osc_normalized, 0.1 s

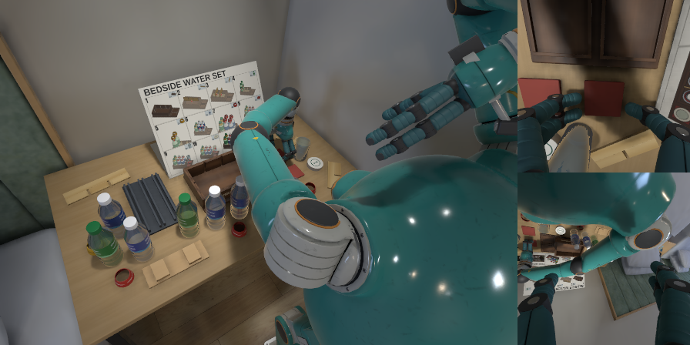R 107 92 525, 33 54 -78, -59 76 28, 126, tips 0 -75 146, 12 74 147, -12 74 147. L 548 -23 25, 0 0 -100, 99 17 0, 57, tips 0 37 137, 12 -37 137, -12 -37 137. Base. Camera -110 411 775, 58 -32 -75, -39 -92 9

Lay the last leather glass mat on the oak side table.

[0.000, 0.000, 0.000, 0.000, 0.000, 0.000, -1.00, 0.000, 0.000, 0.000, 0.000, 0.000, 0.000, 0.000, 0.000, 0.000, -0.003, 0.002, 0.111, 0.000, 0.000, 0.000, 0.11, 0.000, 0.000, 0.000, 0.000, 0.000, 0.000, 0.000, 0.000, 0.000, 0.000, 0.000, 0.000]
